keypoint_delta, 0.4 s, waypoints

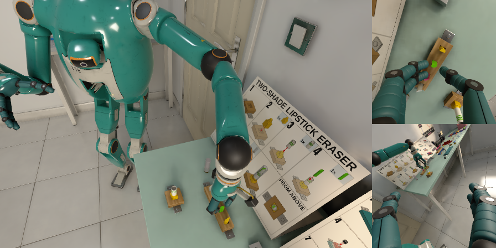R -466 401 494, 81 32 -48, -58 41 -70, 126, tips 0 -75 146, 12 74 147, -12 74 147. L 121 561 269, 4 100 1, -72 3 -69, 20, tips 0 19 145, 12 -18 146, -12 -18 146. Base. Camera 615, 2 68 73, 100 -4 0

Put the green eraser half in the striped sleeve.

R500500500 L500514500496500497503500503t500500500i500500500m500501500 B500500500
